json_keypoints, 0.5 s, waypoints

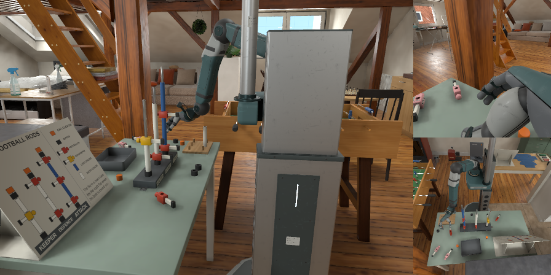R 363 569 110, -15 69 -70, 95 30 9, 52, tips 15 13 124, 21 80 126, 4 80 125. Base. Camera -1102 175 504, 95 13 -28, 13 -99 0
{"arm": {"points": [381.7, 485.5, 194.3, 328.9, 557.6, 106.4, 397.6, 579.7, 113.1], "thumb": [15.1, 12.7, 124.5], "index": [20.8, 79.9, 125.7], "middle": [4.4, 80.4, 125.3]}, "base": [0.0, 0.0, 0.000]}

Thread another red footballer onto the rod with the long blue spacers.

{"arm": {"points": [378.1, 469.1, 182.7, 327.1, 554.6, 108.6, 389.3, 568.2, 108.8], "thumb": [15.1, 18.2, 124.0], "index": [20.7, 75.4, 124.8], "middle": [4.4, 76.3, 125.2]}}
